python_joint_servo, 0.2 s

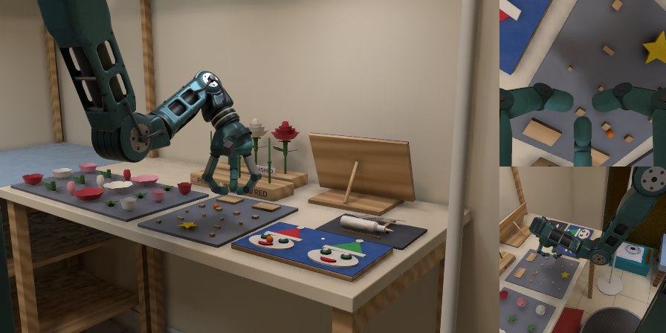R joints -20 13 100 -43 -108 -106, 447 60 76, -1 -1 -100, -35 94 -1, 22, tips 0 -19 137, 17 10 136, -17 10 137. Torso joints 726. Base. Camera -219 -875 387, 59 78 -21, 79 -61 -2
arm.servo_j([-0.358, 0.230, 1.740, -0.747, -1.878, -1.843])
arm.gripper.move(0.022)
arm.move_thumb(0.000, -0.019, 0.137)
arm.move_index(0.017, 0.010, 0.136)
arm.move_middle(-0.017, 0.010, 0.137)
torso.move(0.726)
base.move(0.000, 0.000, 0.000)

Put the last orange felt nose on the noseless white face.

arm.servo_j([-0.471, 0.283, 1.632, -0.712, -1.775, -1.868])
arm.move_thumb(0.000, -0.020, 0.137)
arm.move_index(0.017, 0.009, 0.136)
